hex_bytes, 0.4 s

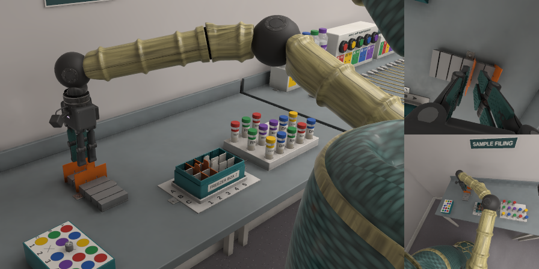R -297 560 997, 1 100 0, -68 1 73, 20. Base. Camera 669, 1 44 90, 100 -3 0

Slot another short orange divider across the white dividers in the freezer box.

80A808817800800800D24800800800
